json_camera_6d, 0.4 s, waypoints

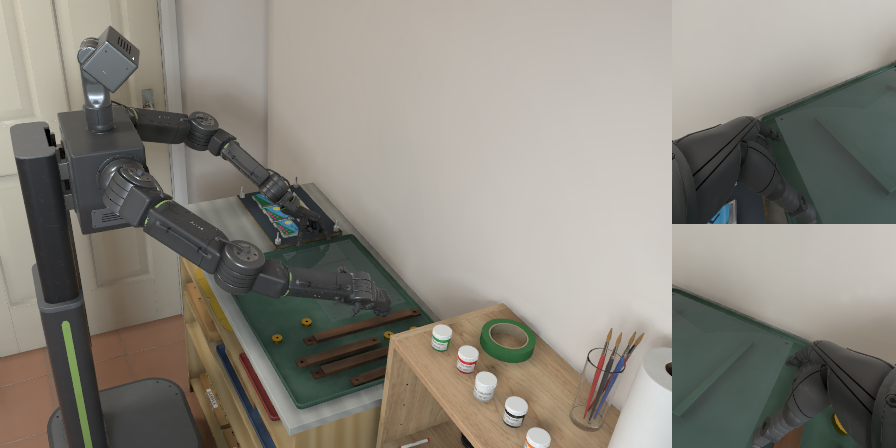R 89 224 1798, -24 56 79, 90 -19 40, 60, tips 12 -11 103, 13 87 104, 5 37 62, -8 34 55, -18 32 50. L -68 50 2065, 13 98 16, -89 19 -41, 61, tips 13 11 103, 13 -89 104, 6 -37 62, -8 -34 56, -18 -33 50. Base. Camera 2000, 6 -85 -52
{"right": {"position": [0.089, 0.224, 1.798], "rotation": [-0.376, -0.805, 0.458, 0.895, -0.188, 0.404], "gripper": 0.060, "thumb": [0.012, -0.011, 0.103], "index": [0.013, 0.087, 0.104], "middle": [0.005, 0.037, 0.062], "ring": [-0.008, 0.034, 0.055], "little": [-0.018, 0.032, 0.050]}, "left": {"position": [-0.068, 0.050, 2.065], "rotation": [0.429, 0.086, -0.899, -0.893, 0.189, -0.408], "gripper": 0.061, "thumb": [0.013, 0.011, 0.103], "index": [0.013, -0.089, 0.104], "middle": [0.006, -0.037, 0.062], "ring": [-0.008, -0.034, 0.056], "little": [-0.018, -0.033, 0.050]}, "base": [0.000, 0.000, 0.000]}

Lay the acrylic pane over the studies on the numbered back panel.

{"right": {"position": [0.088, 0.242, 1.808], "rotation": [-0.376, -0.805, 0.460, 0.896, -0.188, 0.403], "gripper": 0.060, "thumb": [0.013, -0.011, 0.103], "index": [0.013, 0.089, 0.103], "middle": [0.005, 0.037, 0.062], "ring": [-0.008, 0.034, 0.055], "little": [-0.018, 0.033, 0.049]}, "left": {"position": [-0.069, 0.068, 2.076], "rotation": [0.430, 0.088, -0.899, -0.893, 0.190, -0.408], "gripper": 0.060, "thumb": [0.013, 0.011, 0.103], "index": [0.014, -0.089, 0.104], "middle": [0.006, -0.037, 0.062], "ring": [-0.008, -0.033, 0.055], "little": [-0.018, -0.033, 0.050]}, "base": [0.000, 0.000, 0.000]}
